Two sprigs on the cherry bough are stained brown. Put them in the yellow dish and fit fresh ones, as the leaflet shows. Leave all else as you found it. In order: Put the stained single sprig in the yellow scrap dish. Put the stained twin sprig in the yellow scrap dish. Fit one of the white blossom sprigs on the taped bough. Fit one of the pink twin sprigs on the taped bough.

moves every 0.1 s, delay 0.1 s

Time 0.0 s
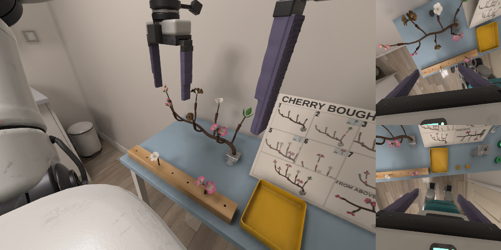C533 R534527277500600500565500424128e561474209 L488540359500600500565500424128e426487318

hold
B497500505
B488500518
B477499535
L496499499 B468499549
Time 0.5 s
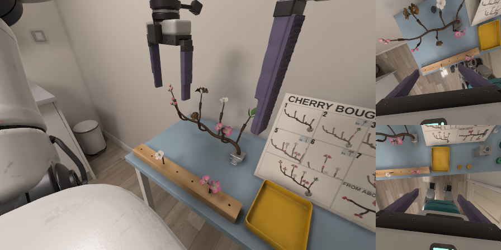C533 R534527277500600500565500424128e562474208 L488540359500600500565500424128e428487319

R497499499 B461498559
B458498564
L499500499 B459497564
B463498558
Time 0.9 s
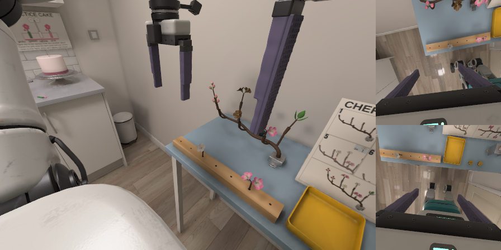C533 R534527277500600500565500424128e563474208 L487540359500600500565500424128e431487321

B469498548
L502500500 B479499533
B490500516
R503501501 L504500501
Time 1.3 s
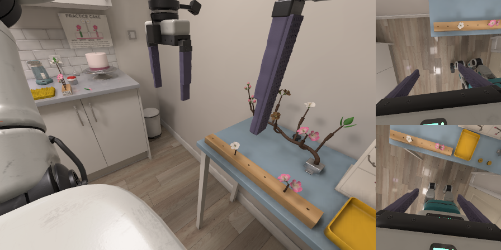C533 R534527277501600500565500424128e562474209 L487539359501600500565500424128e427487319

hold
hold
hold
hold
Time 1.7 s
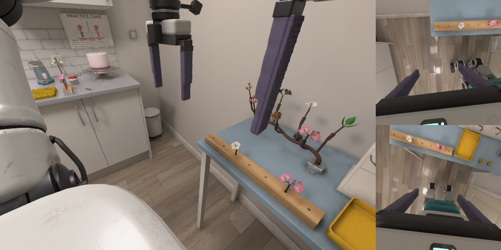C533 R534527277500600500565500424128e561474209 L488539359500600500565500424128e426487318

hold
R505500495 L503501500501501498460
R510500488 L507503500503502495460
R517500480 L512505500505504491460
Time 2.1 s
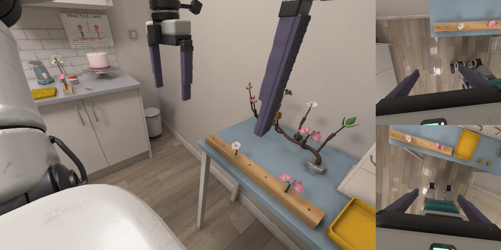C533 R536527276500600500565500424128e562474208 L489540359502600501564499423128e426487318

R523500473e519499471 L517507500506506488500
R527500468e520500466 L520508500507507487460
R529499466e521503465 L522509501507507486460
R529499466e520505466 L523510502507507485460
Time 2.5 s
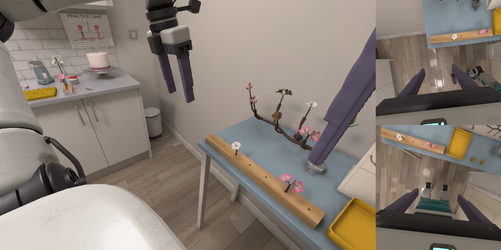C533 R546527263500600500565500424128e570473196 L496543359521597510556497417088e418493319

R529500466e519507466 L524511503507507485460
R529500466e518509466 L526512504508506485460
R529500466e516511467 L527512504508506485500
R528500468e514512469 L528512505508507486460
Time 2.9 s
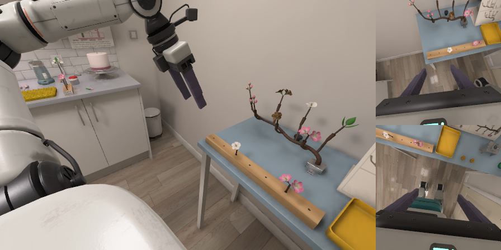C533 R559527248500600500565501424128e579477180 L508548360544588517546495412069e411505322

R525500471e511513473 L529512506508507486462
R519500478e508510480 L530513507508507485500
R512500486e505506488 L530513508507507485500
R506499493 L532513509507507486500
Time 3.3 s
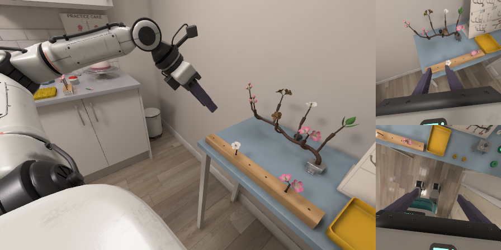C533 R569527236500600500565500424128e585483166 L522555364566572521534496406023e408525329

R502500498 L534513509508507486500
L534513509508507485500
L536512510508507485500
L538512511508507485500
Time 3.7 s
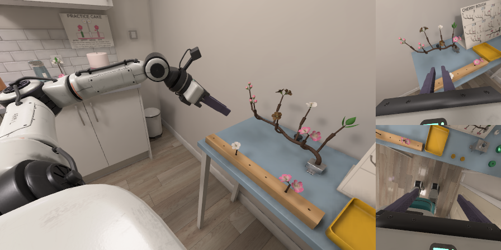C533 R570527235500600500565500424128e585483166 L535560367581555521524501403020e410536333

L539513511508507486500
L541512509508506486500
L542512508508506485500
L542513507508506486500
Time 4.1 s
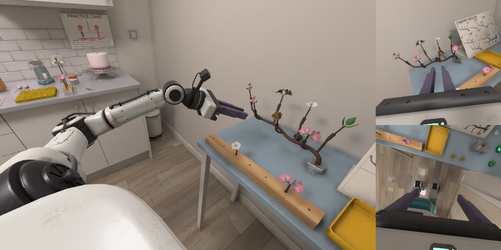C533 R570527236500600500565500424128e585483166 L554565371593534516514508401020e421562337

L540512506507505488500
L534510504506504490500
L527508503504504492500
L519505502503502494500
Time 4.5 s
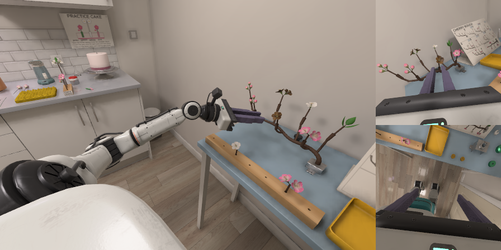C533 R570527236500600500565500424128e585483166 L571570372598516510508516402020e437579336

L511503501502501497500
L505502501
L501500500500500499500
hold
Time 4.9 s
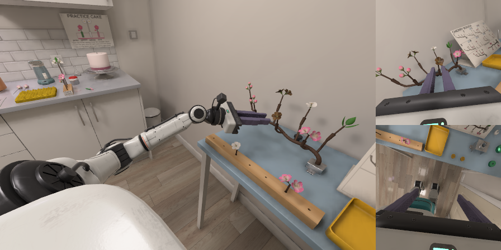C533 R570527236500600500565500424128e585483166 L575571373599511509506518402020e444584335

hold
hold
L506503501
L513505502
L519506503
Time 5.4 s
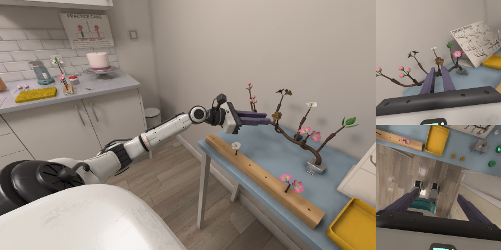C533 R570527236500600500565500424128e585483166 L576571373599511509507518402020e445585334

L523506502
L522503501
L517502502
L512501502
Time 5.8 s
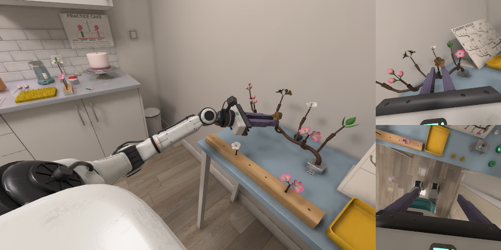C533 R570527236500600500565500424128e585483166 L585574374599511508506518402020e454586334

L508501501
L504501500
hold
hold
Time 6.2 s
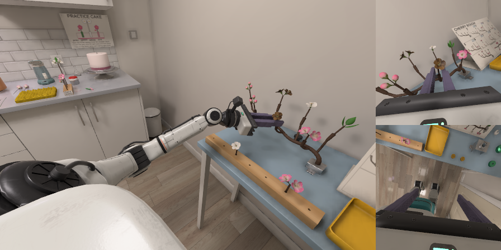C533 R570527236500600500565500424128e585483166 L589574374599511509506518402020e458586334

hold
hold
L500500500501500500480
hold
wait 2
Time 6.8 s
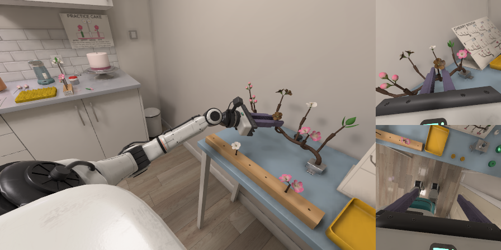C533 R570527236500600500565500424128e585483166 L589574374599511509507519402020e458586334

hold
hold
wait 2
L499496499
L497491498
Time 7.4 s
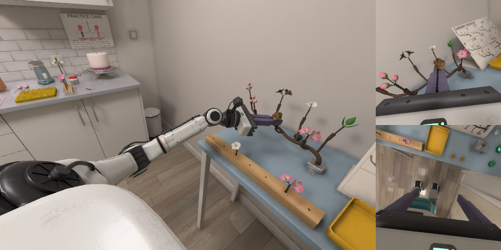C533 R570527236500600500565500424128e585483166 L589574374599511509507519402003e458586334

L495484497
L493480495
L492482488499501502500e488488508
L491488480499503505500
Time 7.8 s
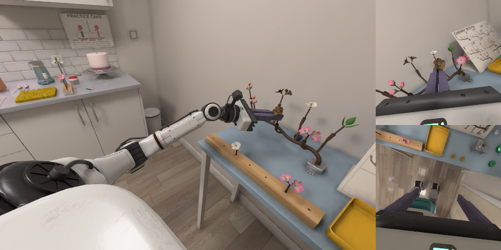C533 R570527236500600500565500424128e585483166 L587567372599511509507519402005e456584336

L492499468499504509500
L494508457499506513500
L498512450499506516500
L502512448499506518500
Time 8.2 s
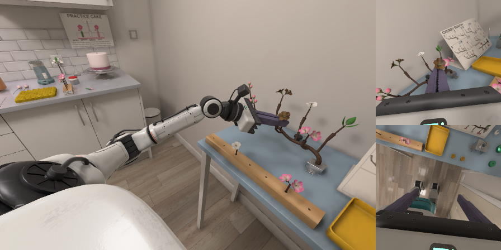C533 R570527236500600500565500424128e585483166 L584567356596527502497518402003e451578339

L506511448499505518500
L509510448499505518500
L513511449499505518500
L515512450499504518500
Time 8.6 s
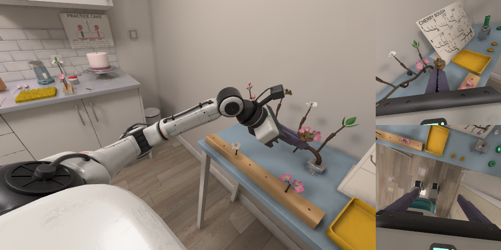C533 R570527236500600500565500424128e585483166 L587572333585552495486514402003e461574342

L517513452500504518500
L518514453500503518500
L519515454500503518500
L520517456500503518500
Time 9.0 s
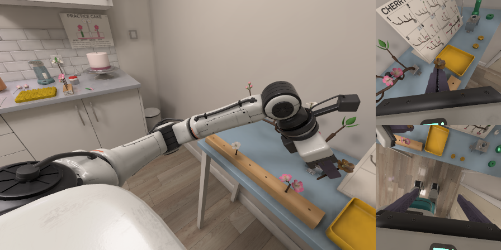C533 R570527236500600500565500424128e585483166 L594578312567573491477508403003e484568339

L519518457500502517500
L517519459501501516500
L514517465501501514500
L510515472501501511500
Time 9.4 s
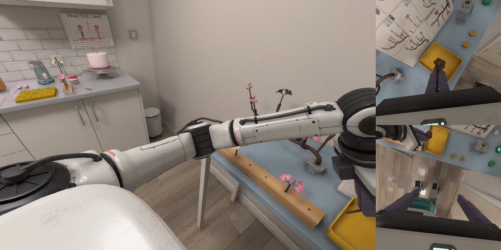C533 R570527236500600500565500424128e585483166 L602586293545588490473503404003e507560328

L506510481500501507500
L504505489500500504500
hold
L500501499
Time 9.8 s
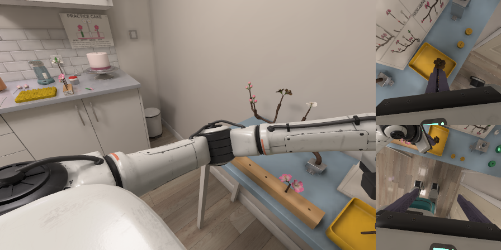C533 R570527236500600500565500424128e585483166 L605590286536593490472500404003e517557319

hold
L500500500
hold
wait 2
L501506500
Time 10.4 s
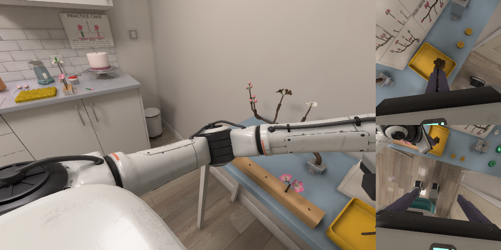C533 R570527236500600500565500424128e585483166 L605590286536593490472500404003e516557319

L501512500
L501519500
L501522500
L501521500
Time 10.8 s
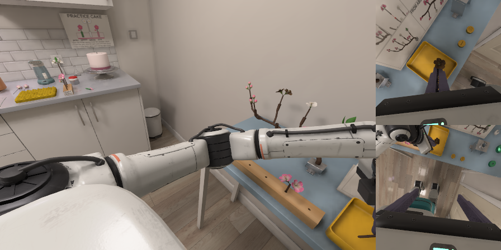C533 R570527236500600500565500424128e585483166 L605595286536593490472500404003e516560319

L501516500
L500511500
L500506500
hold
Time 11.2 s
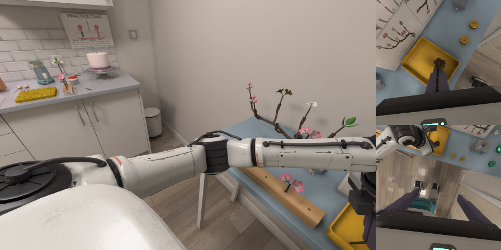C533 R570527236500600500565500424128e585483166 L605603285536593490472500404003e515564318

hold
hold
L500500500500500500517
hold
hold
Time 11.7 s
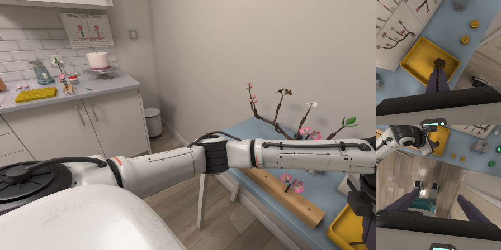C533 R570527236500600500565500424128e585483166 L606603285536593490472500404004e515564318

hold
hold
hold
hold
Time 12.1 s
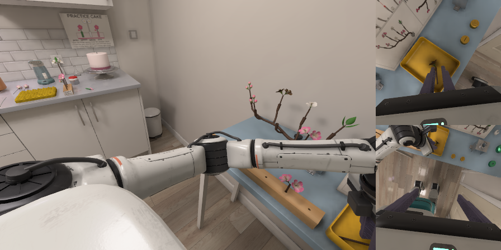C533 R570527236500600500565500424128e585483166 L606603285536593490472500404020e515564318

hold
hold
hold
hold
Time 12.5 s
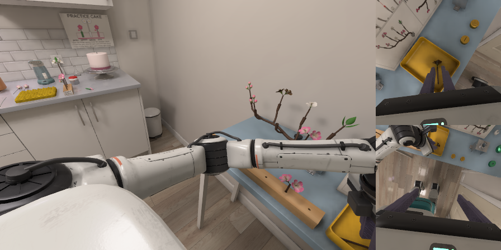C533 R570527236500600500565500424128e585483166 L606603285536593490472500404020e515564318

hold
hold
hold
L500495500
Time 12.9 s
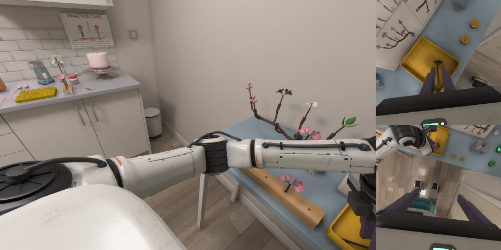C533 R570527236500600500565500424128e585483166 L606603285536593490472500404020e515564318

L500489500
L500480501
L500472503500499500500
L500469510501496498500
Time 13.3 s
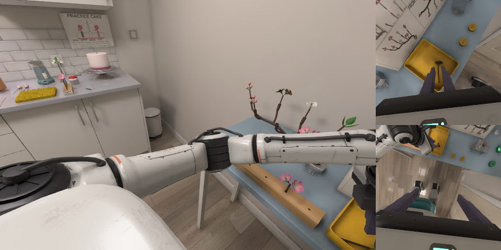C533 R570527236500600500565500424128e585483166 L605597286536593490472500404020e515562319

L500469520502492496500
L501469531503488494500e493485513
L500470538504485493500e490483516
L499470543505484493500e488488515
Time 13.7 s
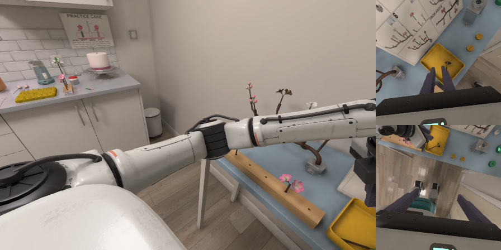C533 R570527236500600500565500424128e585483166 L606583296544590499487505401020e514555322

L499471545505484492500e490488513
L498471547504484492500e487489514
L497473549504484492500
L496475550504484492500
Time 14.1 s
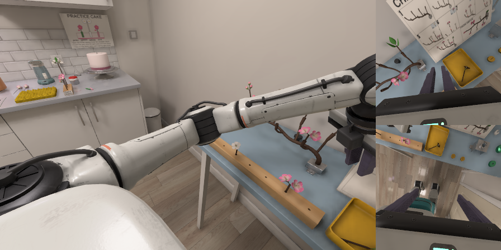C533 R570527236500600500565500424128e585483166 L605570317552584517513512402020e509550329

L495477551504484492500
L495479553504484492500
L494483554504484491500
L494487555503484491500
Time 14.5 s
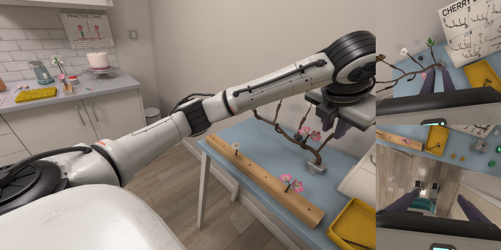C533 R570527236500600500565500424128e585483166 L603560340556575535538514409020e503547334

L494490555503484491500
L493492555503484491500
L492495555502484491500
L491497554502484491500e490500506
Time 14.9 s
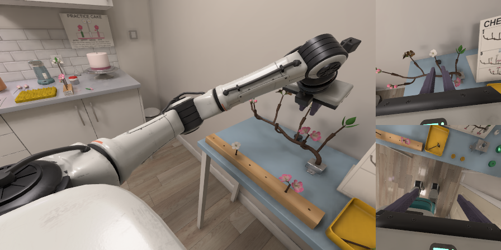C533 R570527236500600500565500424128e585483166 L600556365555566551561510421020e498547337

L491498552502485491500
L492498545502487492500
L492500536501489493500
L495500523501493495500
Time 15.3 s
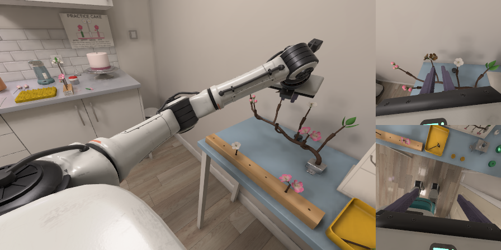C533 R570527236500600500565500424128e585483166 L596555386550558564577503437020e495548339

L497500513501496498500
L499500506
hold
hold
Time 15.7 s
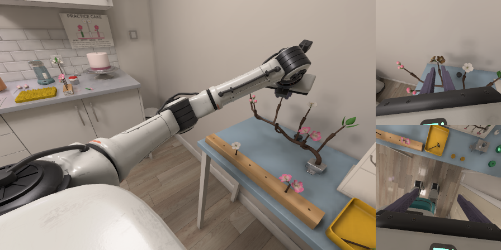C533 R570527236500600500565500424128e585483166 L595555392548557567581501441020e494549339

L500500499
hold
hold
L502505504
L506510508
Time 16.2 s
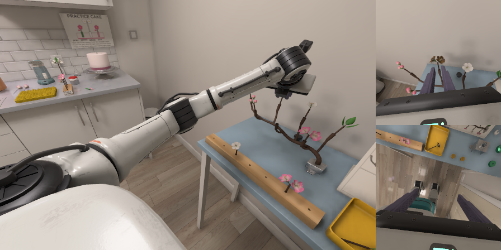C533 R570527236500600500565500424128e585483166 L595555391548556567581501441020e494549339

L510514512
L512516515
L511514515
L509510512
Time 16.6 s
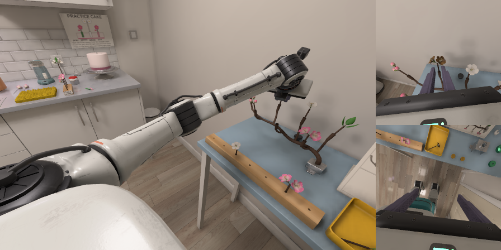C533 R570527236500600500565500424128e585483166 L599561397548557567581501441020e497550337

L506506509
L504504505
L502502503
hold
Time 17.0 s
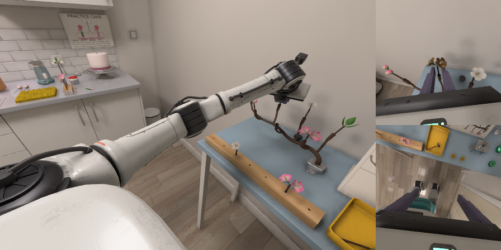C533 R570527236500600500565500424128e585483166 L602564401548557567581501441020e501549335

hold
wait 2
L499500500500500500480
hold
hold
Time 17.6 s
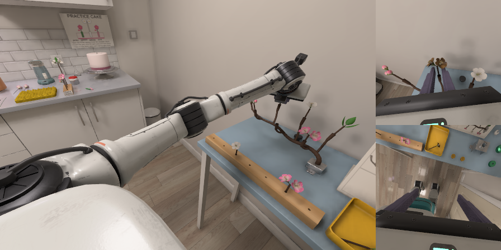C533 R570527236500600500565500424128e585483166 L602565401548556567581501441020e501549335

hold
hold
hold
hold
